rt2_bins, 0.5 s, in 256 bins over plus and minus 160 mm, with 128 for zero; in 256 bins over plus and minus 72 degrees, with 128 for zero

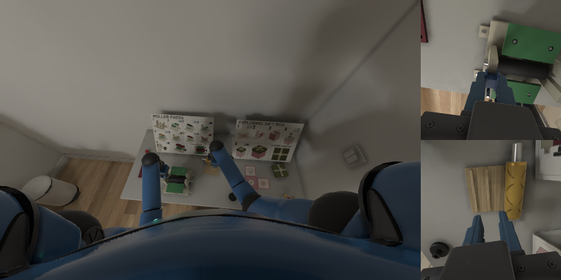R 450 -59 101, -1 0 -100, 99 -15 0, 26. L 386 259 124, 0 0 -100, -15 -99 0, 20. Base. Camera 99 -4 957, 53 -3 -85, -6 -100 0

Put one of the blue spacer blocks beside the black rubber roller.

0 128 128 128 128 128 128 184 128 128 118 128 128 128 254 128 128 128
